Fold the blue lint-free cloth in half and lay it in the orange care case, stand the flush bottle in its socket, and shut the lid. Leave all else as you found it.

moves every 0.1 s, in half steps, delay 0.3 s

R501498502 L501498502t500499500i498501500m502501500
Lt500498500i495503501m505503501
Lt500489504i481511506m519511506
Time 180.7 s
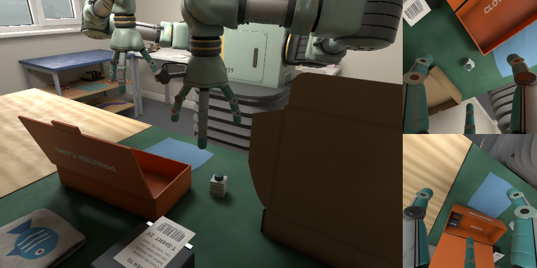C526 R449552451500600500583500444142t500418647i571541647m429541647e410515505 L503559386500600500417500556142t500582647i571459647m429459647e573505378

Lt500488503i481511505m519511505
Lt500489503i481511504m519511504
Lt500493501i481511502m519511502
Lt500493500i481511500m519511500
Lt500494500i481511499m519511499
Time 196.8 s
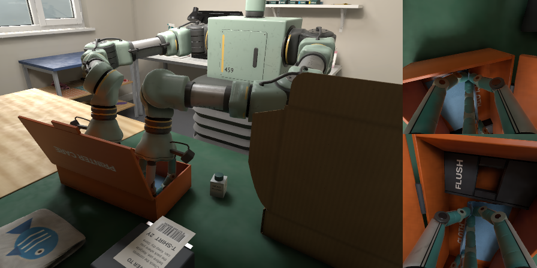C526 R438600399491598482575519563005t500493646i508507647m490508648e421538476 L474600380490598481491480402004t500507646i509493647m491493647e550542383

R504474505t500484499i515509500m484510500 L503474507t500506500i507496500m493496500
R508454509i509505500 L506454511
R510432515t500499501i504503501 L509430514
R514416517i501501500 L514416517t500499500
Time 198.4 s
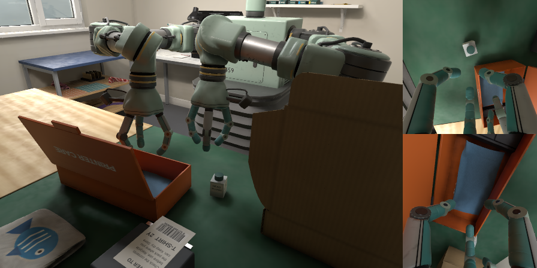C526 R471579395496599489558511581062t500461647i534520646m466520646e436522458 L510574400495600491490491401041t500528646i525486646m475486646e576528374

R600504480507480496500 L597482543509500495500
R591510482506482498500 L581484530506500495500
R584518483506484498500 L562486516
R577522484504486499500 L553486508
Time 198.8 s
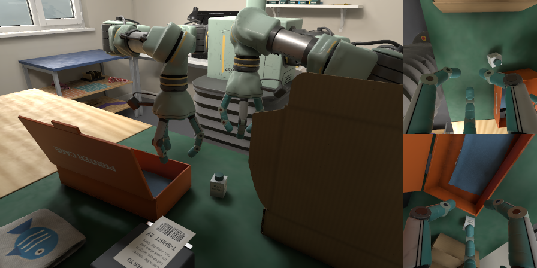C526 R490579390498600495546505588062t500461647i534520646m466520646e450521448 L531571410498600497490497401041t500528646i525486646m475486646e589529374

R568522486504488499500 L542486504
R556518490503490497500 L535488502
R535510495 L521492504
hold
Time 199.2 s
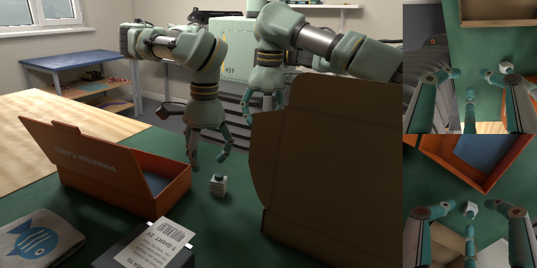C526 R506583387499600499538501593062t500461647i534520646m466520646e463523441 L543569412499600499490499400041t500528646i525486646m475486646e598528374

hold
hold
hold
hold
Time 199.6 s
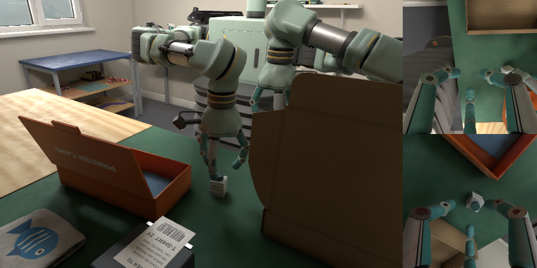C526 R512585385500600500534500594062t500461647i534520646m466520646e466524440 L547568412500600500490499400041t500528646i525486646m475486646e601528374

hold
hold
R498496504 L497496503
hold
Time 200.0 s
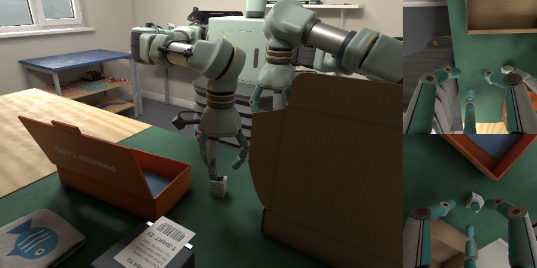C526 R511585385500600500534500594062t500461647i534520646m466520646e466524440 L547568412500600500490500400041t500528646i525486646m475486646e601528374

L498498504
hold
hold
hold
R499516506
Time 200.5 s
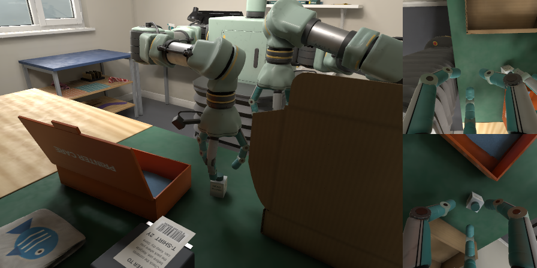C526 R511585385500600500534500594062t500461647i534520646m466520646e466524440 L546568412500600500490500400041t500528646i525486646m475486646e601528374

R499534506498498501500
R501546507e500542497
R501546504
R500544503
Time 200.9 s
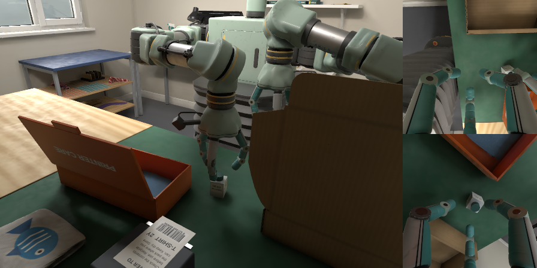C526 R511587386500600500534500594062t500461647i534520646m466520646e466526440 L546568412500600500490500400041t500528646i525486646m475486646e601528374

R498538501
R500522503
hold
hold
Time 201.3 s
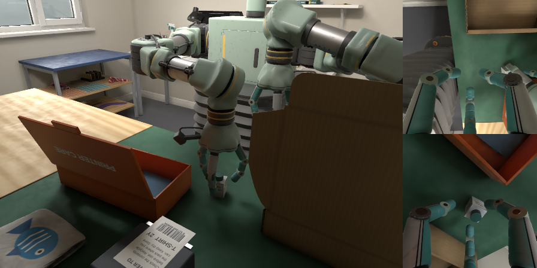C526 R511596386500600500533500594062t500461647i534520646m466520646e466533440 L546568412500600500490500400041t500528646i525486646m475486646e601528374

hold
Ri494496502m506496502
hold
Ri493496501m507496501
Ri491495500m509495500
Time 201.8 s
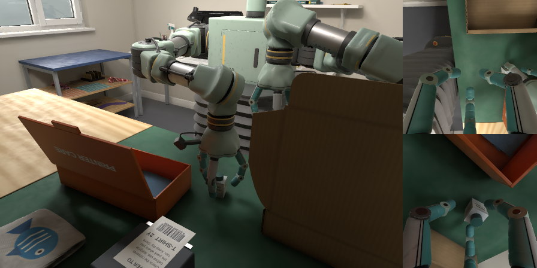C526 R512597386500600500533500594062t500461647i534520646m466520646e466534440 L546568412500600500490500400041t500528646i525486646m475486646e601528374

R498498504i491495499m509495499
Ri492495499m508495499
Ri489494497m508496498
Ri488495496m511495497
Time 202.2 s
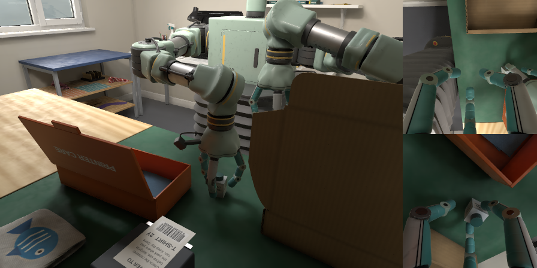C526 R512597386500600500533500594048t500461647i525514648m475514648e466534440 L546568412500600500490500400041t500528646i525486646m475486646e601528374

Ri486496495m513496496
Ri484498494m514497495
Ri483500495m516499495
Ri482502494m517500494
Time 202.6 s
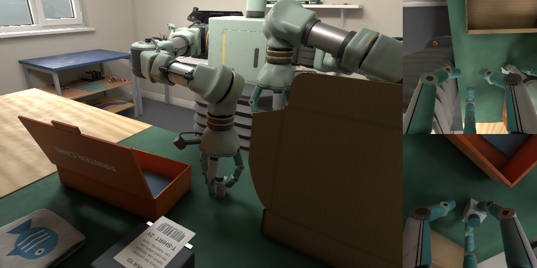C526 R511597386500600500533500594043t500461647i523510648m477511648e466534440 L546568412500600500490500400041t500528646i525486646m475486646e601528374

hold
R500494503
R500480503
R500462503
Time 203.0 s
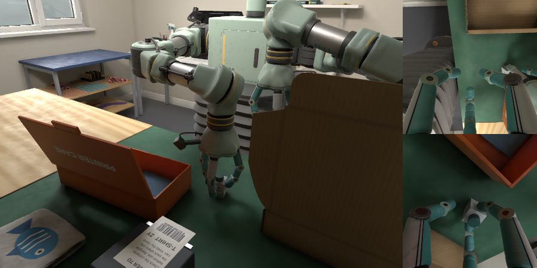C526 R511597386500600500533500594043t500461647i522512648m477512648e466534440 L546568412500600500490500400041t500528646i525486646m475486646e601528374

R500434503
R498412504
R489400506500504500500
R482408510500510500500
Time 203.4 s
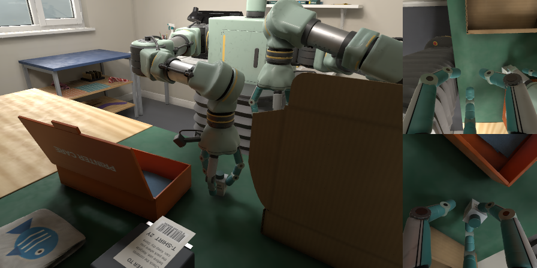C526 R511593386500600499533501594044t500461647i522513648m477512648e466530440 L546568412500600500490500400041t500528646i525486646m475486646e601528374

R470436511500516500500
R467466514500518500500
R475486510501514502500
hold
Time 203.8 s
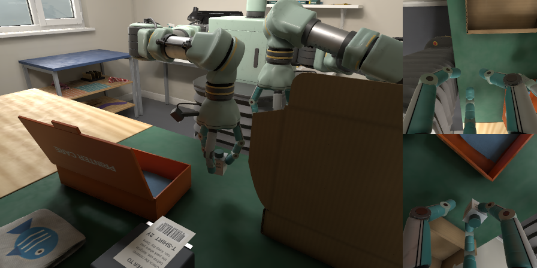C526 R509577386500600499537501593044t500461647i522514648m477512648e464519441 L546568412500600500490500400041t500528646i525486646m475486646e601528374

L500496503
hold
hold
R479498509499512498500
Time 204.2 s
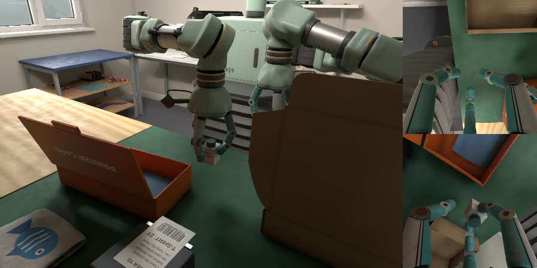C526 R505575388499600500544501590044t500461647i522514648m477512648e462518442 L546568412500600500490500400041t500528646i525486646m475486646e601528374

R457498517499524498500
R428498525500542500500
R409496530500554500500
R396496533498562501500e424516543
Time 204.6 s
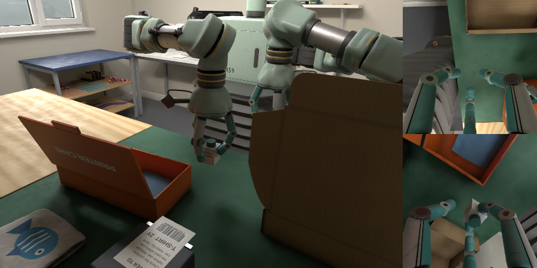C526 R504575388499600500547501588044t500461647i522514648m477512648e458518444 L546568412500600500490500400041t500528646i525486646m475486646e601527374

R393496536498566501500
R393498536501566502500
R393498536501566502500
R393498533501564502500
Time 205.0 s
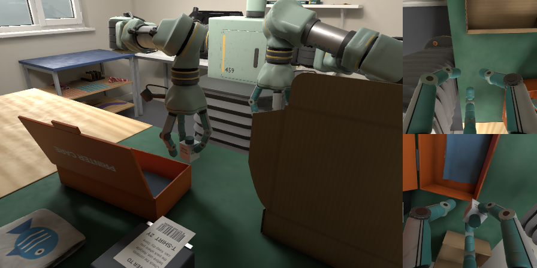C526 R487575393499600499574501567044t500461647i522514648m477512648e445520452 L546568412500600500490500400041t500528646i525486646m475486646e601527374

R394498535500564503500
R393496536498566501500
R393496536498566501500
R391496534498566501500
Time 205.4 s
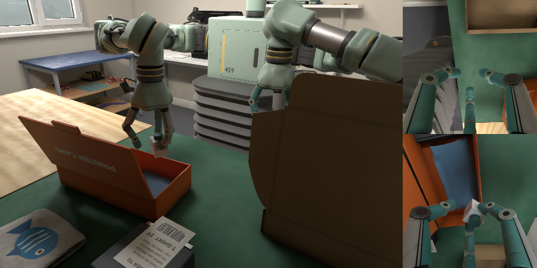C526 R468575399498600500595502532044t500461647i522514648m477512648e433522461 L546568412500600500490500400041t500528646i525486646m475486646e601527374

R391498534500564503500
R393502533500560503500
R396506533501556502500
R404516531500544500500
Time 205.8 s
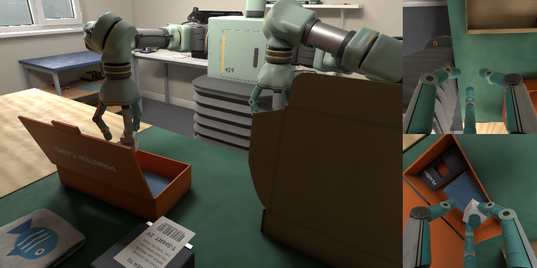C526 R448575405497600500599503490044t500461647i522514648m477512648e424523472 L546568413500600500490500400041t500528646i525486646m475486646e601527374

R416528530500530500500
R441538522498516501500
R465544513500508503500
R487544506
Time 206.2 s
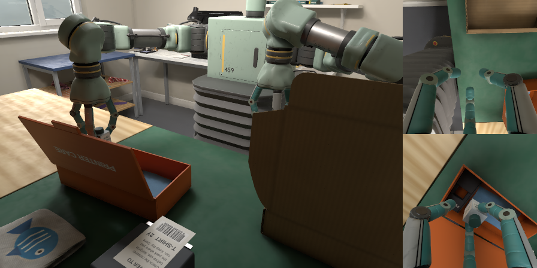C526 R429577410497600501591503459044t500461647i522514648m477512648e419525480 L546568413500600500490500400041t500528646i525486646m475486646e601527374

R497540503
R501526502500500500500
hold
hold
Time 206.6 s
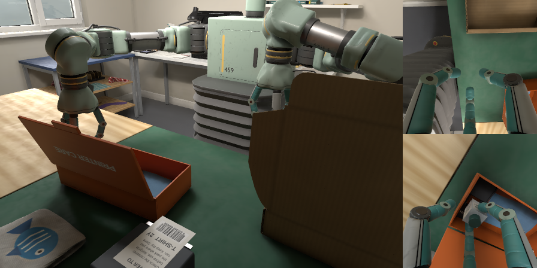C526 R423585413496600502589504454044t500461647i522514648m477512648e418530482 L546568413500600500490499400041t500528646i525486646m475486646e601527374

hold
hold
hold
hold
R503498500
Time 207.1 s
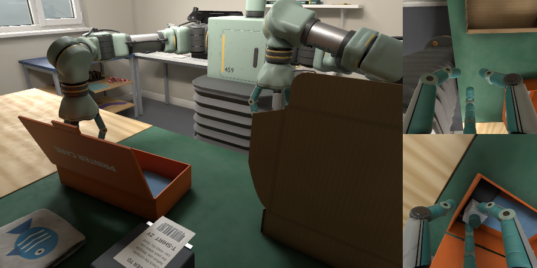C526 R423588413497600502589504454044t500461647i522514648m477512648e418532482 L546568413500600500490499400041t500528646i525486646m475486646e601527374

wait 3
R502504499500498500500
R500510497500496500500
R500516497
R500518500
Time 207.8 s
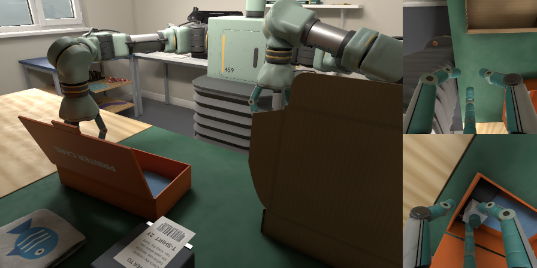C526 R423588412497600502589504454044t500461647i522514648m477512648e418532482 L546568413500600500490500400041t500528646i525486646m475486646e601527374

R501518502
R501518502e505526496
R503518503e503524500
R503518503
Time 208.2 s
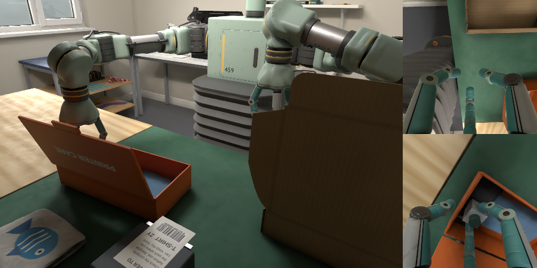C526 R423591412497600502589504456044t500461647i522514648m477512648e418534481 L546568412500600500490500400041t500528646i525486646m475486646e601527374

hold
R501502502
hold
hold
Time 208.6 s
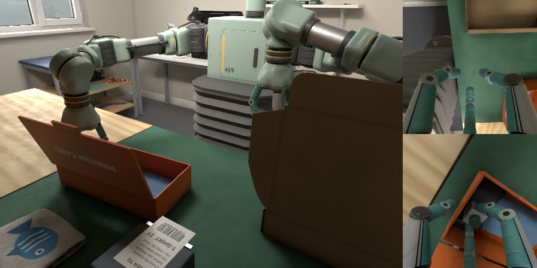C526 R423595412496600502590504456044t500461647i521514648m477512648e418537481 L546568413500600500490500400041t500528646i525486646m475486646e601528374

Ri491499497m509499497
R501496502i499500500m500500501
R501494502t500498500i501501500m499501500
R501490502t500497500i502502500m498502500
R501476504t500495500i503502499m497502499
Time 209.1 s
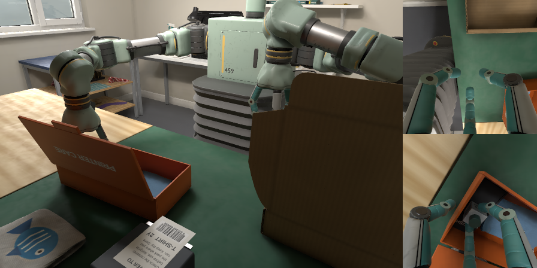C526 R423595412497600502589504456045t500461647i522514648m476512648e418537481 L546568413500600499490499400041t500528646i525486646m475486646e601528374

R503458503498498501500t500492500i510506499m491506499
R504438502498492504500t500486500i519510499m483511499
R507428496498482507500t500490500i516508499
R512432493496466514500t500497500m491506499
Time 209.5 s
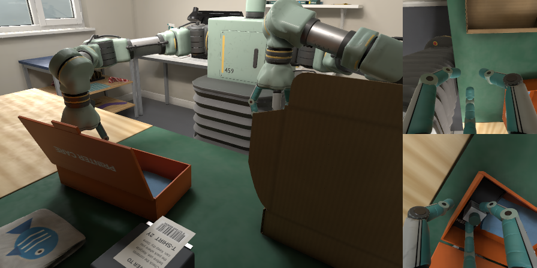C526 R423592412496600502590504456055t500456647i526516648m472515648e418535481 L546568412500600500490500400041t500528646i525486646m475486646e601528374

R518444490494452518500t500503500
R520456489492444522500t500505500
R520460489493440523500
R520462489493440523500
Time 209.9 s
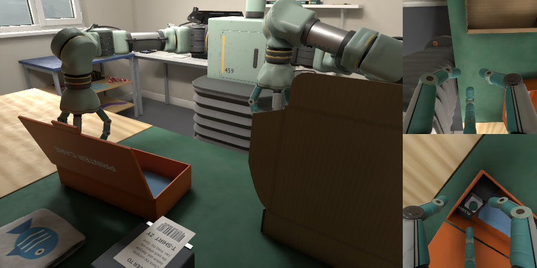C526 R425580410489599498596510473083t500448647i542524647m458524647e418527481 L546568413500600500490500400041t500528646i525486646m475486646e601528374

R520462486493440523500
R520462484491440523500
R519458479491440523500
R517458476493440523500
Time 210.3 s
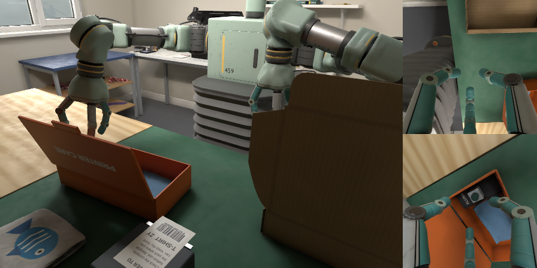C526 R428574407478597487597524509081t500451647i542524647m458524647e418521482 L546568413500600500490500400041t500528646i525486646m475486646e601528374

R514456470493440523500
R515454465493440523500
R513450459491440523500
R512448454491440523500
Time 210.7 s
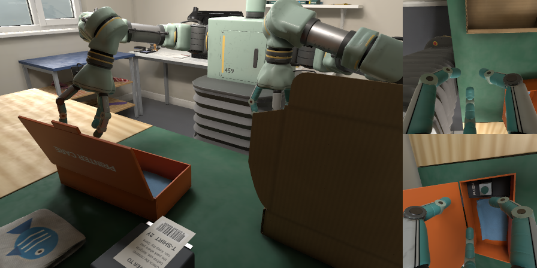C526 R431566402471592473582538542081t500451647i542524647m458524647e419516482 L546568413500600500490500400041t500528646i525486646m475486646e601528374

R508448450492442522500
R501458445492450519500
R493474441494462515500
R483498441496478508500
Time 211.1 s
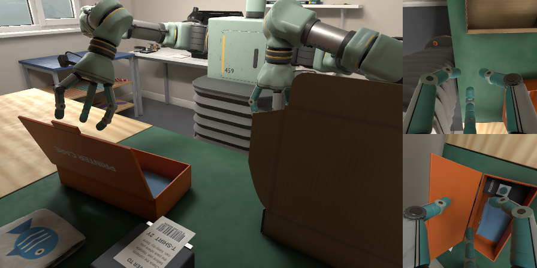C526 R433557393472586457554551566081t500451647i542524647m458524647e420513482 L546568413500600500490500400041t500528646i525486646m475486646e601528374

R478518448498490504500
R483536470
R496544495
R511534527
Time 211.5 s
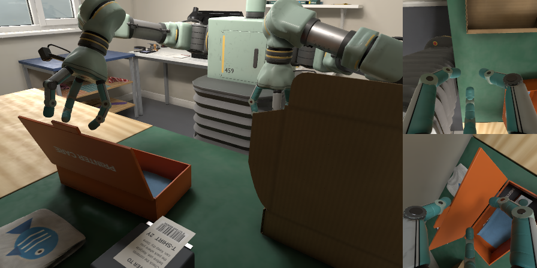C526 R430556382474583451538556574081t500451647i542524647m458524647e422514477 L546568412500600499490499400041t500528646i525486646m475486646e601528374

R523516551
R534500567t500501500
R539496577
R542506580t500502500
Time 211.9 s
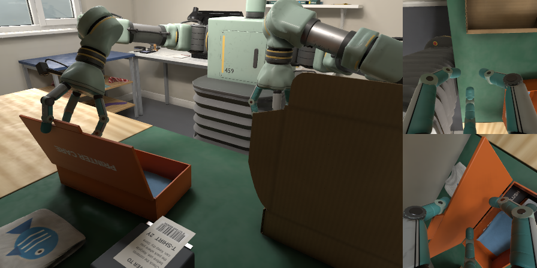C526 R431562384474583450538556573081t500451647i542524647m458524647e420517479 L546568412500600500490500400041t500528646i525486646m475486646e601528374

R540520578
R539530577
R539534577
R537540573
